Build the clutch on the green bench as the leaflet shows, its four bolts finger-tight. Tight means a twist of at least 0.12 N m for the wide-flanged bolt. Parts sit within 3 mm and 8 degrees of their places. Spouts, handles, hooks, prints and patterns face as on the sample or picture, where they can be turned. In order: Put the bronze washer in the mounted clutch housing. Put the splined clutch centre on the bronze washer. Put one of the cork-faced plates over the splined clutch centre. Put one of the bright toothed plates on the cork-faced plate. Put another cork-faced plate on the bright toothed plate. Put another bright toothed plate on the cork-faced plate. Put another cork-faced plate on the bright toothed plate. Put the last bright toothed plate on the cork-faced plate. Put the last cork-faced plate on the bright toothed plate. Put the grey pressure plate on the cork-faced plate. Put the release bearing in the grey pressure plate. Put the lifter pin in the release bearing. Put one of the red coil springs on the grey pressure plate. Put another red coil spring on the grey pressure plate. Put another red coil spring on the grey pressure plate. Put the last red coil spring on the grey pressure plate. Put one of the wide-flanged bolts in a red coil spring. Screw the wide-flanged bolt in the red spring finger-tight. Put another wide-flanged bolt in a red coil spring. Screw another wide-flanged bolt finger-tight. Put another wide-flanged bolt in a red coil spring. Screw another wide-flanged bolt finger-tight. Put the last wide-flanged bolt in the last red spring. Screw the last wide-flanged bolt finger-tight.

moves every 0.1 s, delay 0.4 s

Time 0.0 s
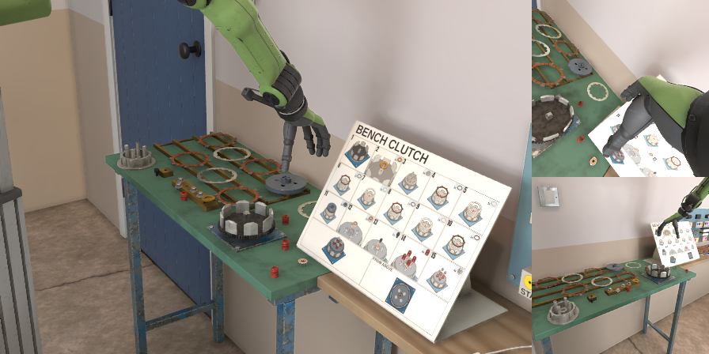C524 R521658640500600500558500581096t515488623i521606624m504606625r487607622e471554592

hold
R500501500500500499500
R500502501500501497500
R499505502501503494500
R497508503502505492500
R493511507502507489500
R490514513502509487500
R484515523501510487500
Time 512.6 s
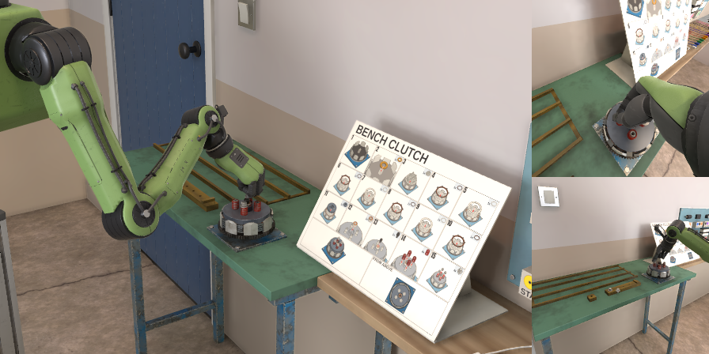C524 R493689664504590544588518456000t520543624i516558625m507543574r490540566e434672595

Rt499523487m500500497r500500497
R499498500498499500500t498519489i506474485r500500499
R498495500496497501500t496503497i502488494m500500502r500500502
R498494501494493501500t494484502i499506501m499500505r500500505
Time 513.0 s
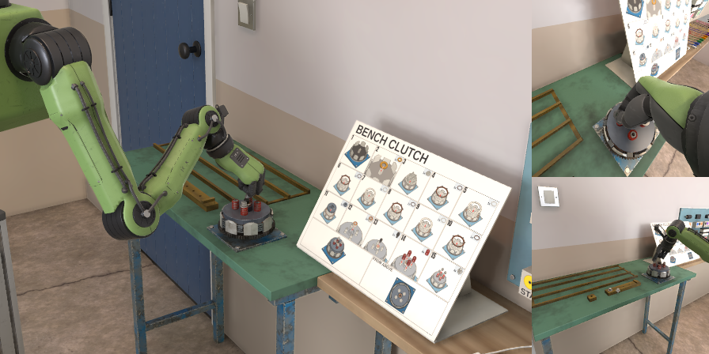C524 R493689664504590544588518456000t521549620i517555624m507543571r490540562e435672595

R499494501491489500500t494477503i498513502r500500505
R500496501491488499500m500500502
R501498500493490499500t499490501m500500502
R500499500494491499500t499497500r500500501
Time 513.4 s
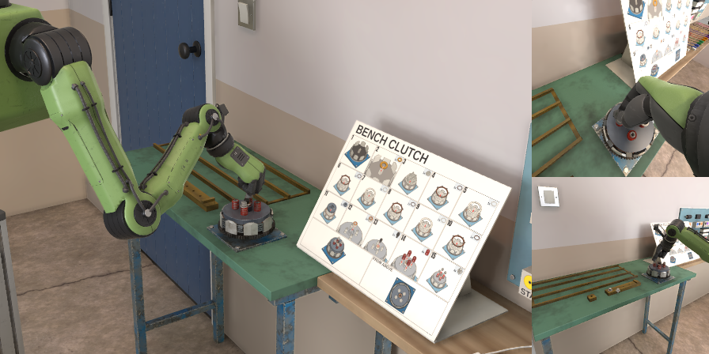C524 R493688664503591542588517457000t522548621i516555624m507543569r490540561e435672596

R500499501495491499500t500500501
R500499501495491499500
R500500501495491499500
R500500500495490498500t500501500
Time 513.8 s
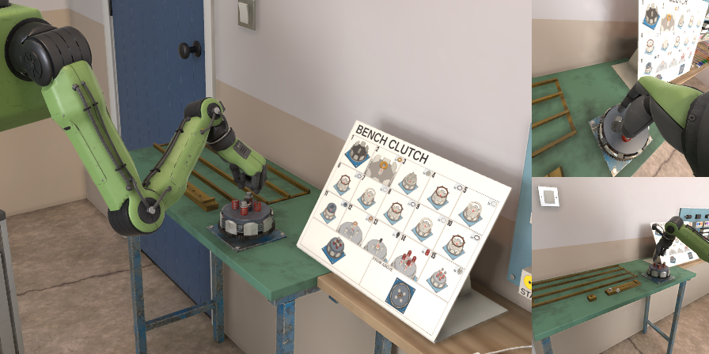C524 R492686664498595531594512469013t516527623i515567626m506543573r490540565e437672599

R499500501495490498500
R499500500495490498500
R499500501495490498500
R500500501495490498500
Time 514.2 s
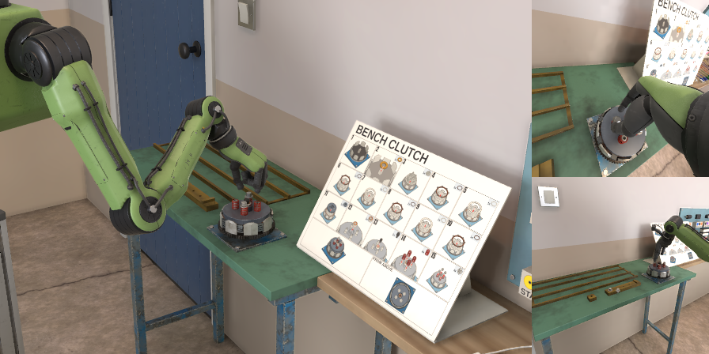C524 R492686664496597523598509481014t516527624i515567626m506543575r490540566e437672599

R500500501495490498500
R499500501494490498500
R499501501494489498500
R499500501494488497500
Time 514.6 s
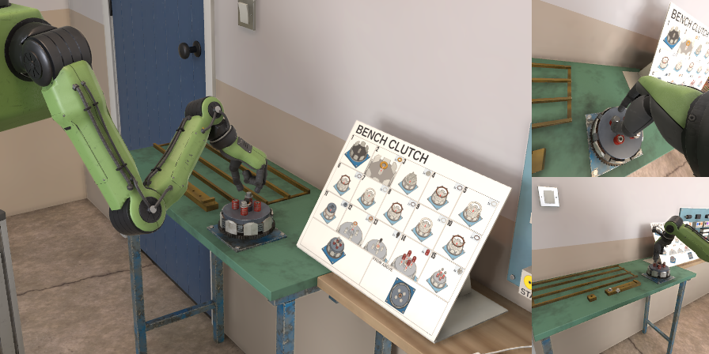C524 R492686663496599515600505495013t516527624i515567626m506543575r490540566e437672599

R499501501494488497500
R499500500495491498500
hold
hold
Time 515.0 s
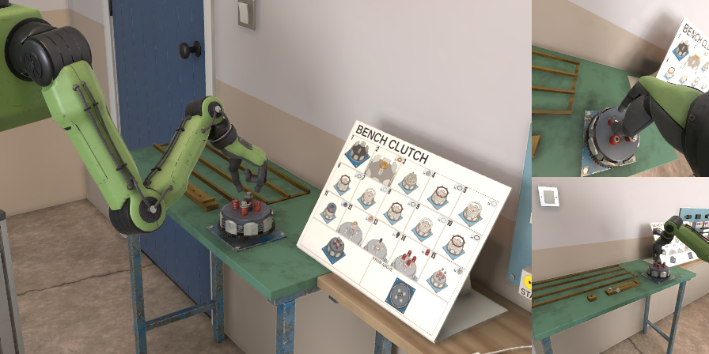C524 R492687663497600506599502510013t516527624i515567626m506543575r490540566e437672600

R500500501
hold
R500498500
R499494499
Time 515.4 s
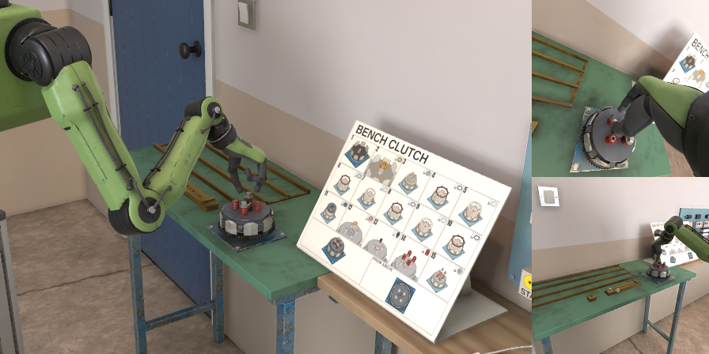C524 R492687663500600499597500523013t516527624i515567626m506543575r490540566e437672600

R500490494498500499500
R502488486495501499500
R505489476492502498500
R508494466490504497500
R509499463490505497500
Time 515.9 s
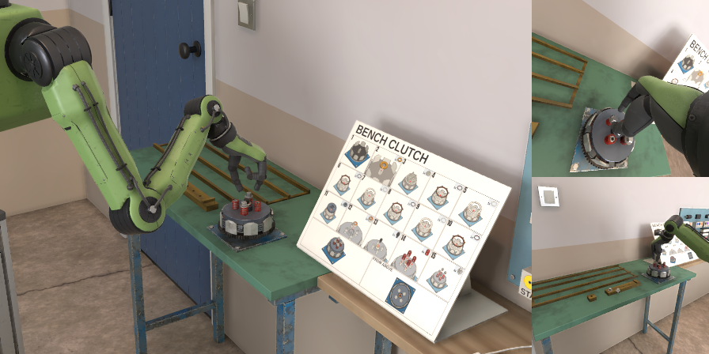C524 R492685663500600499597500522013t516527624i515567626m506543575r490540566e437672600

R508500467491505498500
R506500475493504498500
R504500484495502499500
R502500491497501500500
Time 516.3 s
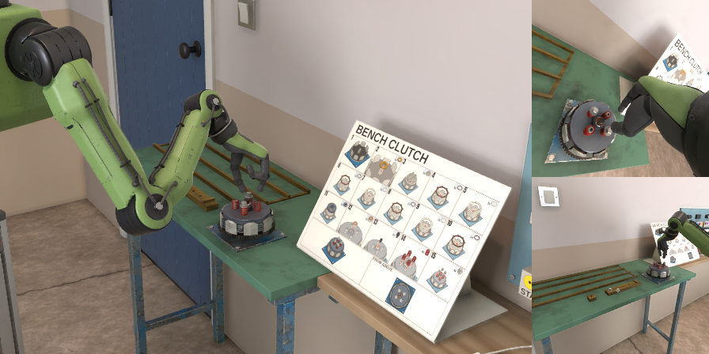C524 R494682651503599487598499518013t516527624i515567626m506543575r490540566e442669594

hold
hold
R500500499500500500500
hold
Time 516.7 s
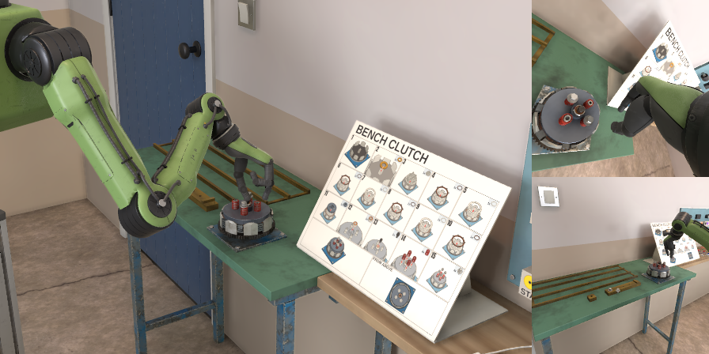C524 R497682642505598478599498514013t516527624i515567626m506543575r490540566e445665586

R500499500 B500500505
B500500519
B500500538
R500500502 B500500550
B500500550
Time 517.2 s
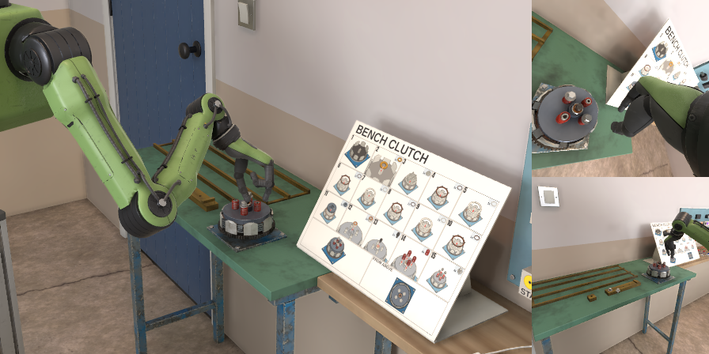C524 R497682641505597478599499514013t516527624i515567626m506543575r490540566e445664585

B500500538
B500500518
R500500498
hold
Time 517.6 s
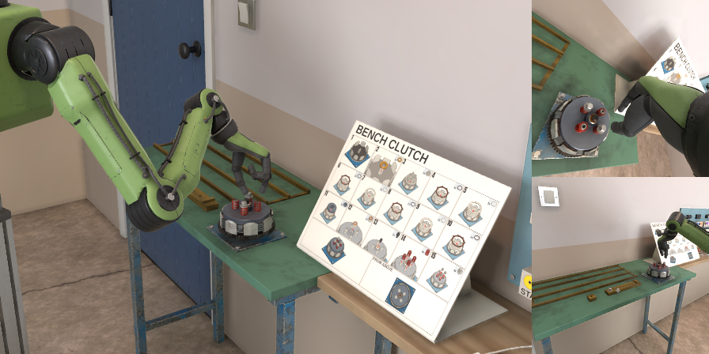C524 R495682654507597478597499523013t516527624i515567626m506543575r490540566e448664594

hold
hold
hold
R500504501500499500500t499502500i500498500
